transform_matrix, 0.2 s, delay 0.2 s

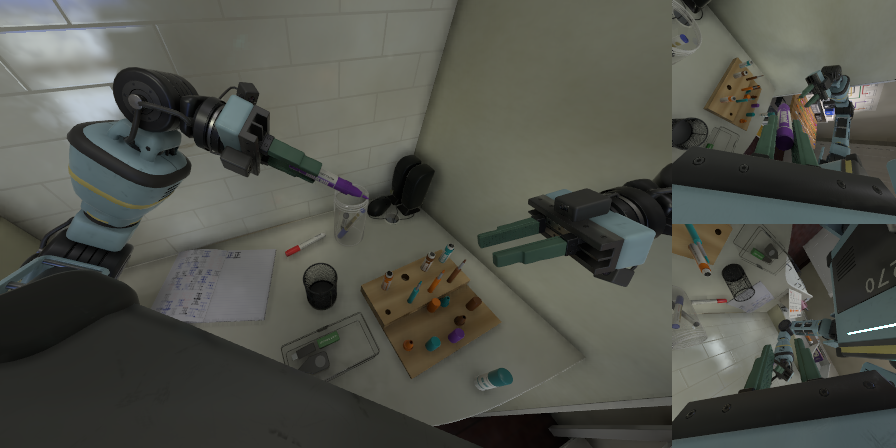R 425 -123 321, -37 85 -37, -92 -28 28, 30. L 440 154 375, 16 -90 -42, -39 -44 80, 19. Base. Head 19 48. Camera 183 25 572, 63 22 -74, 32 -95 0
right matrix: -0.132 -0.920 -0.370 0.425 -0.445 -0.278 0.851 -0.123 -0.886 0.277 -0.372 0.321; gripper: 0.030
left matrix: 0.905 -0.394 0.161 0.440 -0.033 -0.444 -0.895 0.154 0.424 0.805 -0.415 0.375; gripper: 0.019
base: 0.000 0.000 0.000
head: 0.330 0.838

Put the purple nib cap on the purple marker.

right matrix: 0.163 -0.877 -0.451 0.421 -0.489 -0.469 0.735 -0.131 -0.857 0.101 -0.506 0.288
left matrix: 0.952 -0.236 0.193 0.442 -0.016 -0.671 -0.742 0.225 0.304 0.703 -0.643 0.337; gripper: 0.000
head: 0.327 0.837
